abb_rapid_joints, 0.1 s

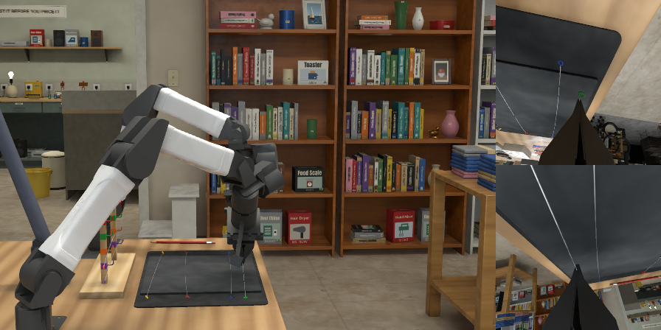R joints 38 42 70 45 60 -47, 429 61 855, -4 60 -80, -100 -3 2, 0. L joints 8 20 93 61 66 -78, 425 214 883, 2 -42 -91, 100 5 0, 0. Camera 431 -1500 1303, 1 99 -14, 100 -1 0
T_ROB_R: MoveAbsJ [38.0,42.2,69.6,45.0,60.2,-47.3], vmax, fine, tool0;
T_ROB_R: g_MoveTo 0.0;
T_ROB_L: MoveAbsJ [8.4,20.3,93.3,61.1,65.6,-77.7], vmax, fine, tool0;
T_ROB_L: g_MoveTo 0.0;

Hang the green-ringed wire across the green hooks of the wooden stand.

! wait
